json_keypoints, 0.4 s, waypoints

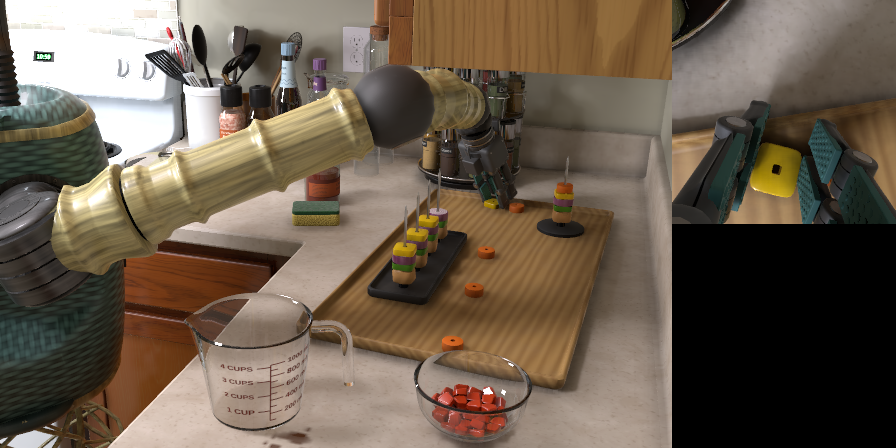R 982 57 951, 47 17 -86, 34 -94 0, 33. Base. Camera 76 -1314 1490, 34 87 -36, 93 -37 0
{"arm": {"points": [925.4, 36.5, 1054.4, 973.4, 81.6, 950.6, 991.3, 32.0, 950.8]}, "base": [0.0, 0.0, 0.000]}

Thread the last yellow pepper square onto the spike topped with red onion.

{"arm": {"points": [925.3, 36.4, 1064.8, 973.6, 80.4, 961.1, 990.7, 33.0, 961.2]}, "base": [0.2, 0.0, 0.000]}
